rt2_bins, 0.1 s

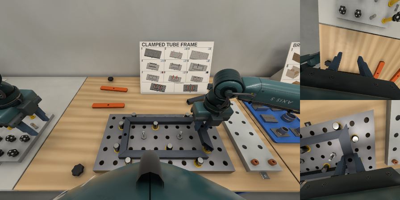R 356 -197 957, 1 0 -100, 2 -100 0, 25. L 340 392 994, 1 0 -100, 100 -5 1, 48. Base. Head 0 45. Camera 111 0 1350, 71 0 -71, 0 -100 0

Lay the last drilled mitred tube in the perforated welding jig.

0 127 128 124 128 128 128 255 128 128 128 128 128 128 144 128 128 128 128 128
